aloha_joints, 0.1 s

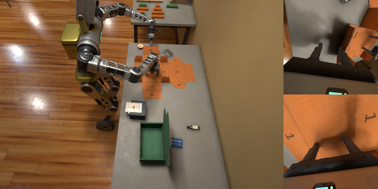R joints 70 8 -98 69 75 -74 -24, 465 -6 15, 0 0 -100, 100 -3 0, 81. L joints 58 56 -76 69 109 -68 1, 472 312 44, -1 -49 -87, -2 -87 49, 52. Torso joints 438. Base. Camera 349 -908 1117, 2 54 -84, 100 -2 1
[1.012, 0.977, -1.332, 1.213, 1.908, -1.194, 0.014, 0.47, 1.229, 0.140, -1.710, 1.197, 1.314, -1.284, -0.428, 0.74, 0.438, 0.000, 0.000, 0.000]

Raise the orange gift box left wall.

[0.979, 0.949, -1.292, 1.234, 1.976, -1.182, 0.017, 0.48, 1.210, 0.133, -1.718, 1.172, 1.309, -1.265, -0.440, 0.75, 0.437, 0.000, 0.000, 0.000]
